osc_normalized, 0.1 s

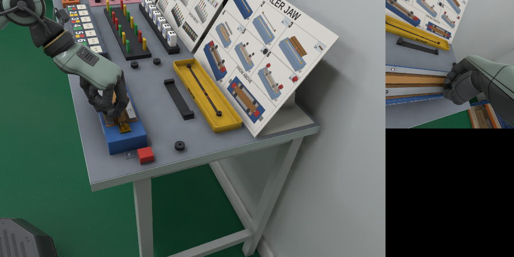R 527 -102 878, 0 0 -100, 74 -67 0, 13, tips 19 40 148, 31 72 149, 8 72 149, -13 52 68. Base. Camera 375 -690 1361, 42 60 -68, 86 -51 7

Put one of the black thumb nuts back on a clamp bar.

[0.004, 0.001, 0.000, 0.000, -0.005, -0.199, 1.00, 0.006, -0.006, 0.002, 0.000, 0.000, 0.000, 0.000, 0.000, 0.000, 0.000, 0.000, 0.000, 0.000, 0.000, 0.000]
